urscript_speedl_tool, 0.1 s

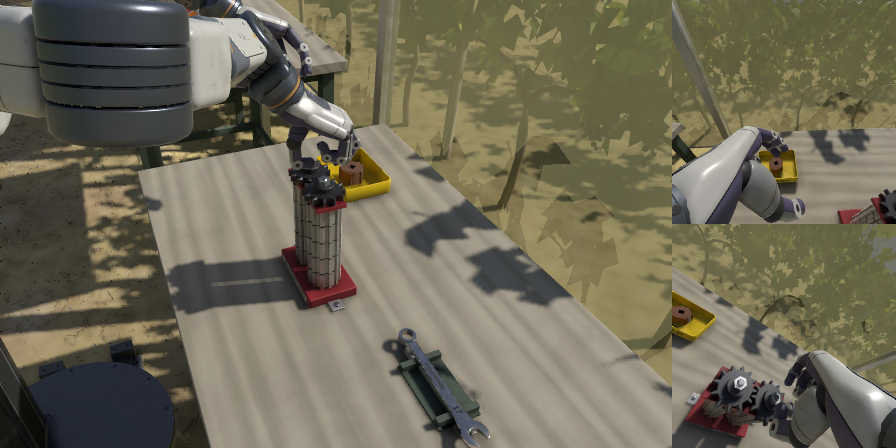R -14 430 700, 0 100 -1, 97 1 25, 14, tips 17 26 106, 17 68 108, 7 43 74, -9 40 66, -21 39 60. L -87 385 961, 36 82 -45, -78 0 -62, 69, tips 15 -5 124, 24 -89 126, 6 -89 125, -10 -40 66, -21 -39 59. Base. Camera 677, 1 61 79, 100 -1 0

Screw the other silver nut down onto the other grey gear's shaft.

speedl(in_tool([0.003, -0.004, 0.012, -0.03, 0.04, -1.68]), a=5) # right
rq_move(218) # right
set_thumb([0.000, 0.000, 0.000]) # right
set_index([0.000, 0.000, 0.000]) # right
set_middle([0.000, 0.000, 0.000]) # right
set_ring([0.000, 0.000, 0.000]) # right
set_little([0.000, 0.000, 0.000]) # right
speedl(in_tool([0.000, 0.000, 0.000, 0.00, 0.00, 0.00]), a=5) # left
rq_move(73) # left
set_thumb([0.000, 0.000, 0.000]) # left
set_index([0.000, 0.000, 0.000]) # left
set_middle([0.000, 0.000, 0.000]) # left
set_ring([0.000, 0.000, 0.000]) # left
set_little([0.000, 0.000, 0.000]) # left
set_base([0.000, 0.000, 0.00])
